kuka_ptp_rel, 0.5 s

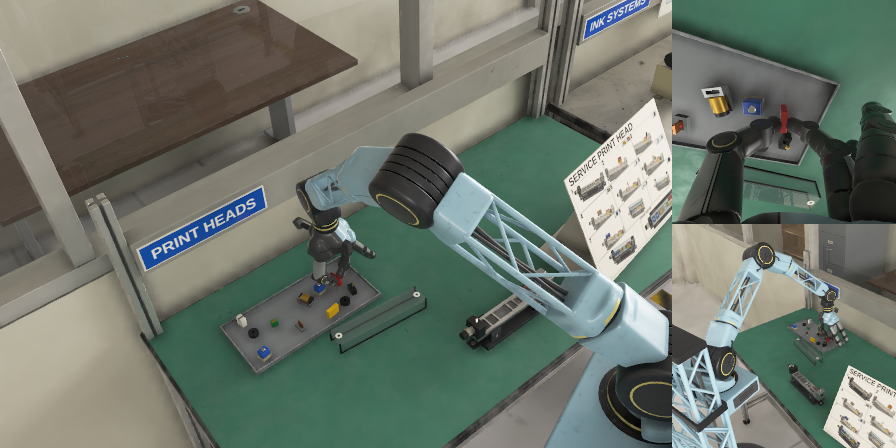R joints -15 52 -31 89 28 47 69, 796 -86 42, -1 -6 -100, -8 -99 6, 3, tips 0 -15 175, 30 107 171, 0 12 178, -30 104 173. Torso joints 478. Base. Camera 52 789 1279, 47 -56 -68, -81 -57 -8

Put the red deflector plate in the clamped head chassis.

PTP_REL {A1 -0.32, A2 -1.31, A3 -0.58, A4 -0.03, A5 -0.69, A6 1.32, A7 0.35}
GRIP(0.0)
SET_index({index_x 0.0, index_y 0.1, index_z -0.3})
SET_ring({ring_x 0.0, ring_y -0.9, ring_z 0.0})
